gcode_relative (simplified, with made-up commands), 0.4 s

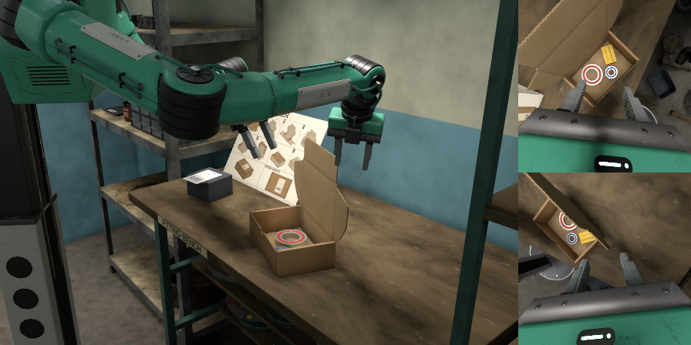R 704 -230 310, 4 31 -95, 93 -37 -8, 50. L 524 -46 288, 38 -23 -89, -67 -74 -10, 60. Base. Camera 429 -1245 669, 6 94 -35, 100 -7 -1

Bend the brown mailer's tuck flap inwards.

T1 G91 G1 X4.9 Y4.3 Z-49.5 A1.0 B-2.1 C23.3 S50.5
T2 G91 G1 X58.9 Y20.0 Z71.7 A-1.8 B3.7 C-21.7 S60.1
